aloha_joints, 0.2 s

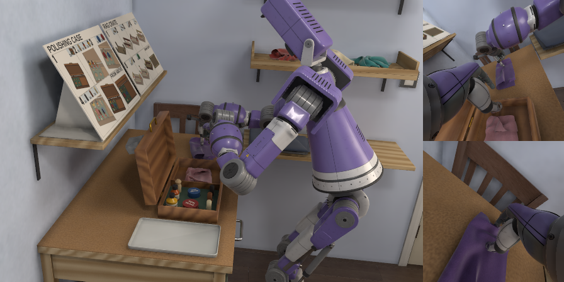R joints 59 12 -25 67 -12 -92 82, 594 -261 15, 1 0 -100, 39 -92 0, 21, tips 15 23 124, 15 75 125, 7 44 74, -10 40 66. L joints 50 35 -45 125 38 -66 13, 432 10 132, 14 -15 -98, -65 73 -20, 24, tips 15 -20 124, 15 -74 126, 6 -44 74, -10 -40 66. Torso joints 464. Base. Camera -147 1474 826, 34 -85 -39, -92 -39 5
[0.880, 0.606, -0.792, 2.185, 0.657, -1.151, 0.233, 0.25, 0.015, -0.020, 0.124, 0.015, -0.074, 0.126, 0.006, -0.044, 0.074, -0.010, -0.040, 0.066, 1.029, 0.216, -0.445, 1.165, -0.215, -1.610, 1.427, 0.22, 0.015, 0.023, 0.124, 0.015, 0.075, 0.125, 0.007, 0.044, 0.074, -0.010, 0.040, 0.066, 0.464, 0.000, 0.000, 0.000]

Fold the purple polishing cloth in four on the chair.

[0.882, 0.605, -0.792, 2.184, 0.658, -1.152, 0.233, 0.25, 0.015, -0.020, 0.124, 0.015, -0.074, 0.126, 0.006, -0.044, 0.074, -0.010, -0.041, 0.065, 1.026, 0.213, -0.448, 1.154, -0.214, -1.602, 1.431, 0.16, 0.015, 0.030, 0.123, 0.016, 0.068, 0.125, 0.007, 0.044, 0.073, -0.010, 0.041, 0.065, 0.463, 0.000, 0.000, 0.000]
